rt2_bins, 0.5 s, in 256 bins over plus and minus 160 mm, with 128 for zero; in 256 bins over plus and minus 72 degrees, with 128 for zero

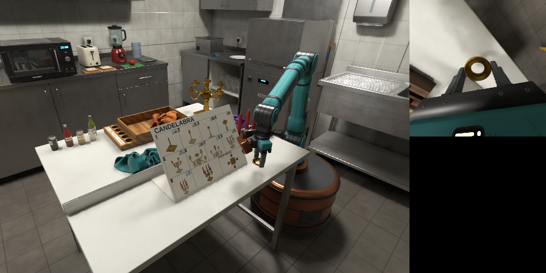R 13 712 60, 0 0 -100, -73 68 0, 57. Base. Camera -337 1586 663, 53 -70 -47, -79 -61 2

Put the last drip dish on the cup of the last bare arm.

0 136 122 206 128 128 128 146 128 128 128
